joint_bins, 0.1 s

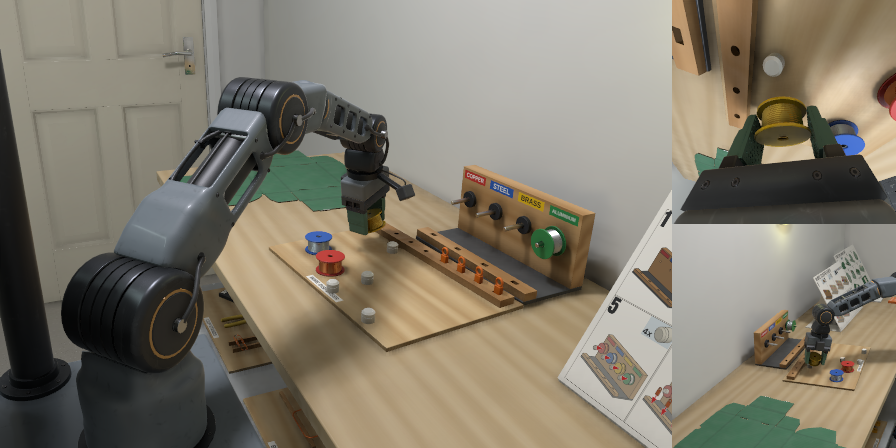R joints -37 50 61 0 59 -83, 555 379 866, 14 10 -99, -85 -50 -17, 53. Torso joints 402. Base. Camera -4 -639 1314, 40 84 -37, 90 -43 2

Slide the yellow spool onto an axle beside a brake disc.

128 122 138 113 120 130 118 128 128 128 128
